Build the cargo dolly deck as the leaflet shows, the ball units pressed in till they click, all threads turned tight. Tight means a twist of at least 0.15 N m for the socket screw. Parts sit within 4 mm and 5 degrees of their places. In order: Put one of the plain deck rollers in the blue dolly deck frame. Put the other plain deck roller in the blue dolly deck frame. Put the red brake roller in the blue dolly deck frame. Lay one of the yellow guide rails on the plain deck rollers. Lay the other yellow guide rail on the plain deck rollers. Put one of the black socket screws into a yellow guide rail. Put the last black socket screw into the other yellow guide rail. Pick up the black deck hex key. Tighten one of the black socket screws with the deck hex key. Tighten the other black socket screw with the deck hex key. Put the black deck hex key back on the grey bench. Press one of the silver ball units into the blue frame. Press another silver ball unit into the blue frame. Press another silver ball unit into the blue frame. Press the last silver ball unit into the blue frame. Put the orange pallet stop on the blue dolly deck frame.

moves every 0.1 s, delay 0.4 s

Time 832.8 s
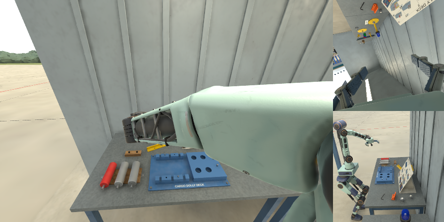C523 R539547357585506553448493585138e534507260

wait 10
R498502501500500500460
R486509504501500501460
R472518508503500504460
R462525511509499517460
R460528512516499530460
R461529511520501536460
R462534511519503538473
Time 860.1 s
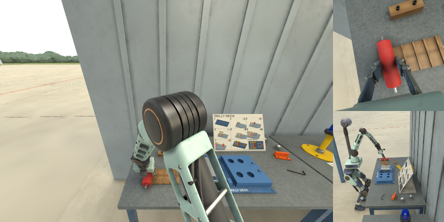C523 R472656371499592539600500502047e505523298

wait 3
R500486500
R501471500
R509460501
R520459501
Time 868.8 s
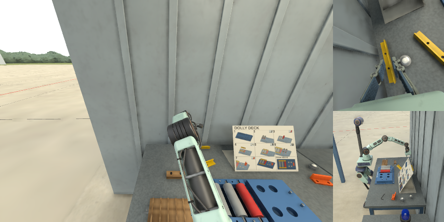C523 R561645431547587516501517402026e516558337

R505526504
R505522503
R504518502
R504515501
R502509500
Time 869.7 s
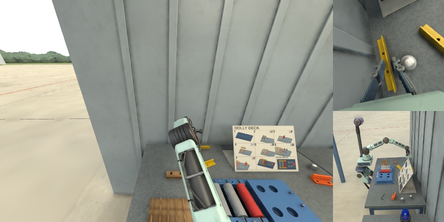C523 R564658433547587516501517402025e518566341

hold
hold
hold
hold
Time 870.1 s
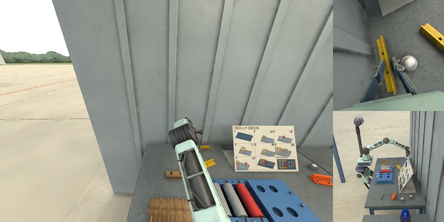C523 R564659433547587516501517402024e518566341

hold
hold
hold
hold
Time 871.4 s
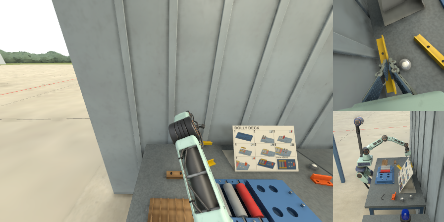C523 R565643428547587516501517401004e517557336

R510495449496501500500
R510496449496501500500
R510496449496501500500
R509497449496500500500
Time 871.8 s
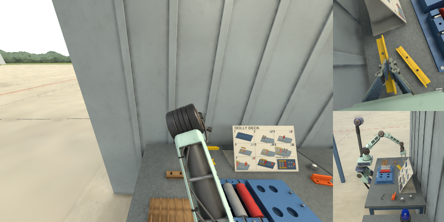C523 R570639407547588512502513401004e515540324

R510498449496500500500
R510497449496501500500
R509497449496501500500
R510497448496500500500
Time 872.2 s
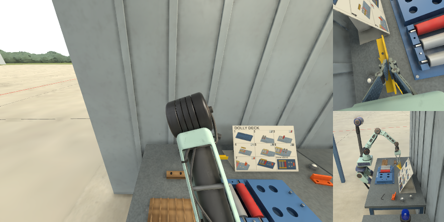C523 R574637385547588508501508400004e515528312

R510497450496500500500
R508498456
R507498463498501500500
R504499480
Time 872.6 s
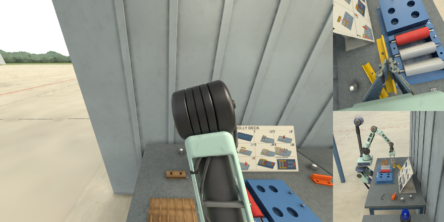C523 R579636362547588504501503400004e517519299

R501499493
R500499500
hold
hold
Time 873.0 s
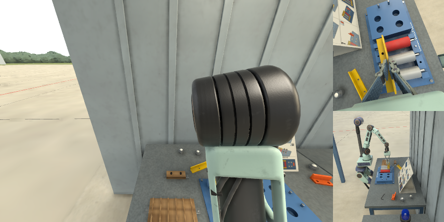C523 R583635344547589501501500400004e522513286

R500500501
B495500500
B484500500
B469500500
B456501501
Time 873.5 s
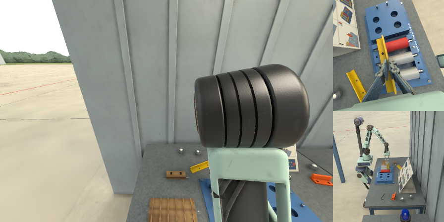C523 R583635344547588500501500400004e523512285

B448501501
B447501500
B453501500
B466501501
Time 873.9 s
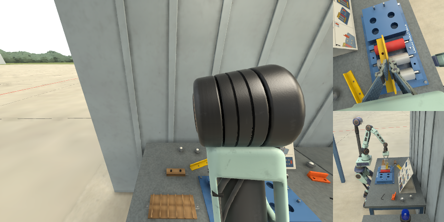C523 R583635344547588500501499400004e523513285

B481500501
hold
hold
hold
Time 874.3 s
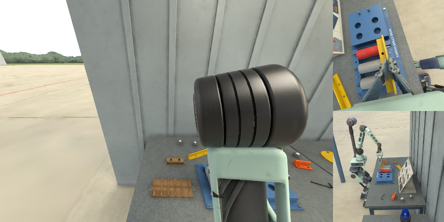C523 R583634344547588501501500400004e523513286

hold
hold
R502507500
R504515500
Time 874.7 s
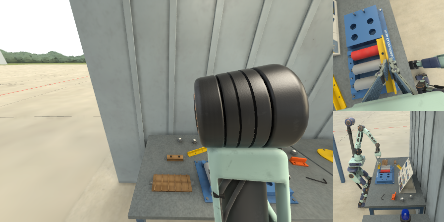C523 R583635344547588500501500400004e523513285

R504519500
R503517500
R501514500501500500500
R500511499
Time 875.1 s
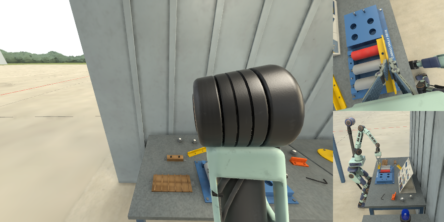C523 R583636344547588500501500400004e522513287

R500508499
R500507500
R500504500
hold
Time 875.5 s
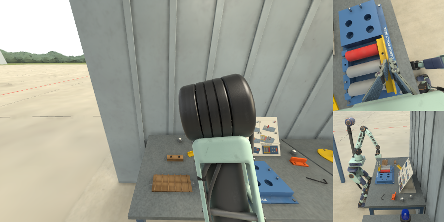C523 R585644344547588500501500400004e520516294

hold
R500500500500500500510
hold
hold
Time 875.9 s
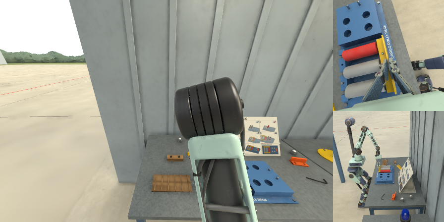C523 R585647344547588501501500400004e519518297

hold
R499498500500500500510
R496487500
R493475502
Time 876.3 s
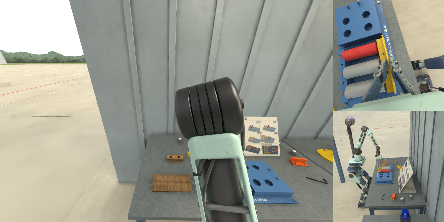C523 R585647344547588501501500400016e519518297

R490471514500499500500
R488475528499497500500
R489488541499495500500
R490500549500493500500
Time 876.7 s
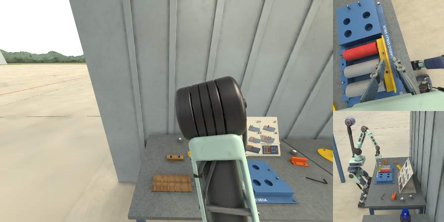C523 R584644344547588501501500400026e519517294

R489505553500493501500
R488504551500493501500
R488503552501492501500
R487502551501492500500
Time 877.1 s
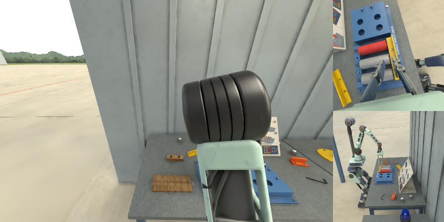C523 R579634355546589502505500400026e520515292

R487502551501492500500
R486504552501492500500
R486508552501492501500
R486512550501492501500
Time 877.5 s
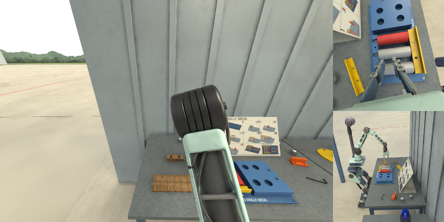C523 R573636378545589507516499401026e517523305

R487516549501492500500
R488518547501493500500
R489518541501495500500
R491516535502496500500
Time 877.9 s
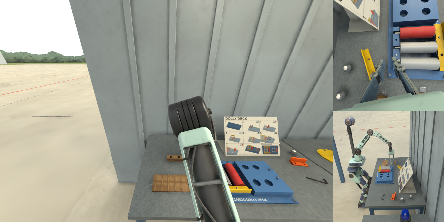C523 R567638400543589512527499404026e516533318

R495509519
R499502506
hold
hold
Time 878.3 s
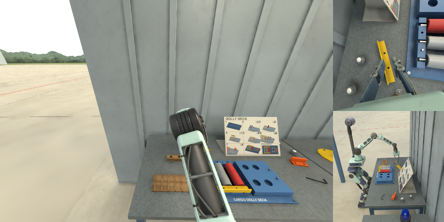C523 R561646420542590515536499407026e517547330

hold
hold
hold
R501499501
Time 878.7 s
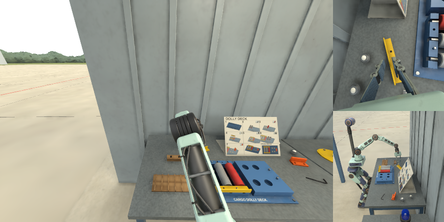C523 R559648425541589517538500408026e518551333

hold
hold
hold
R502513500
R504525501
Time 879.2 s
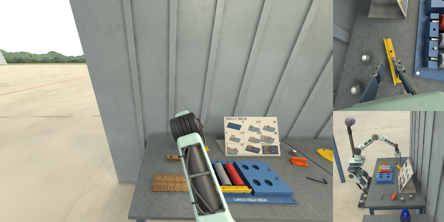C523 R560648425541589518538501408026e518551333

R504526501
R504519501
R503510500
R501503501
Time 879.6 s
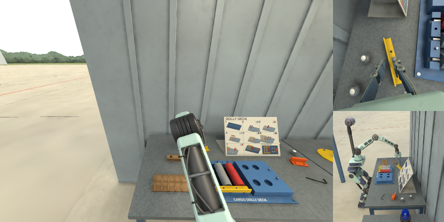C523 R560652426541589518538500408026e518552334

hold
R500500500500500500474
R500500500
hold
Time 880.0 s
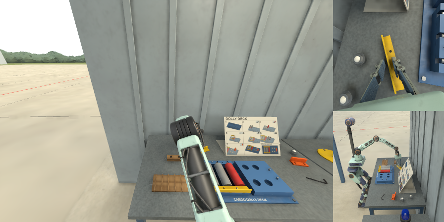C523 R562659426541589518538500408026e518556336

hold
hold
hold
hold
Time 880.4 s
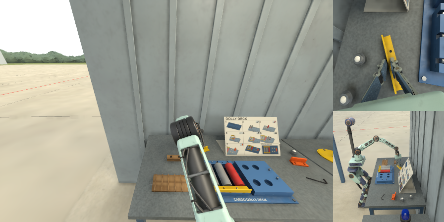C523 R562659426541589518538500408007e518556336

hold
R500484500500501500500
R501468498500502500500
R508461489500507500500
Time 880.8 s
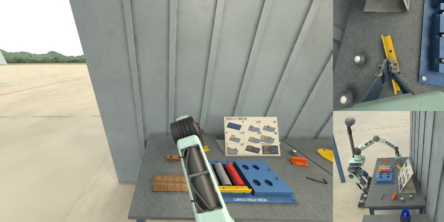C523 R562659426541589517538500408004e518556336

R516466478499512500500
R523478467499514501500
R528491459500514500500
R531499457500514500500
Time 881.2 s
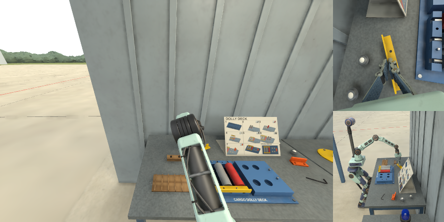C523 R562650425542589517536501407004e518553335

R530500458499513499500
R527500462499511499500
R521500469499508500500
R512499482499504500500
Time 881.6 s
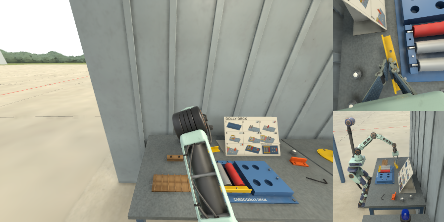C523 R573642410544590508516501401004e520543328

hold
hold
R500500501
hold
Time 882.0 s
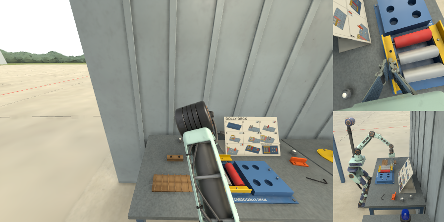C523 R584642395545590501501500400004e521537324

hold
R499502500500500499500
R499504500500500498500
R499505500499500498500
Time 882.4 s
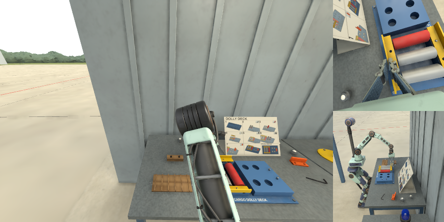C523 R585642395545589500501500400004e522537324

R500505499499500498500
R500505499
R500505500
R500507500
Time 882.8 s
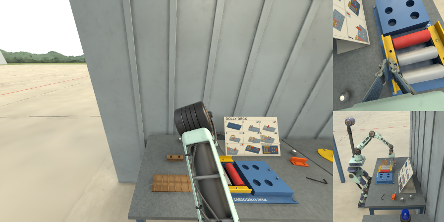C523 R584643395546589500501500400004e521538324

R500508499
hold
hold
R501501500
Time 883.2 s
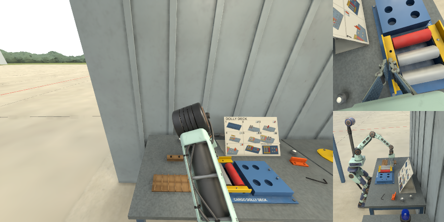C523 R584645395547588500501499400004e520539325

hold
R500501500500500499510
hold
hold
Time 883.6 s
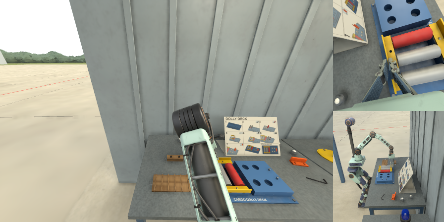C523 R584647395547588500501499400004e520540326

hold
R500498500500500500510
R497487500
R492474501500499500500
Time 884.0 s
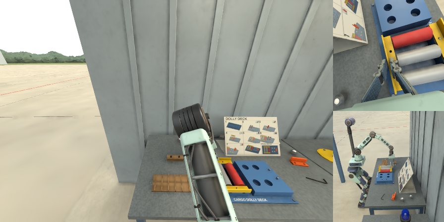C523 R584647394547588500501499400016e520540326

R479471503496492502500
R466476505492484506500
R457488507489477508500
R451499508488471510500
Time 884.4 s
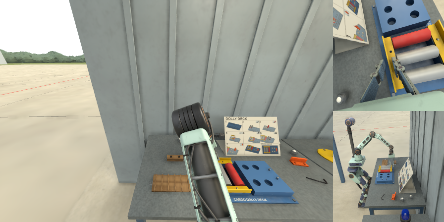C523 R583643394547588500501499400026e519539325

R447505509488468511500
R447504509489468511500
R447503509491467511500
R448504508492467511500
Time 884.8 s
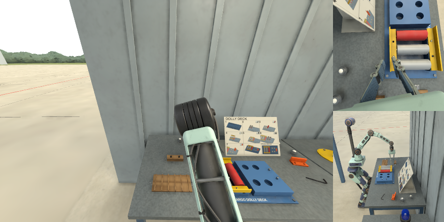C523 R567635397539592500529488405026e520533319

R447506508493466511500
R448510508494467511500
R449514509496466511500
R452516508498468511500
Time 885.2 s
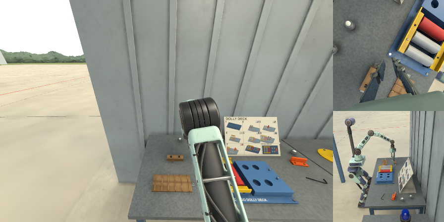C523 R544637400523597501573483434026e522532319

R457517507499475509500
R466515506500484506500
R480510503500492503500
R494503501
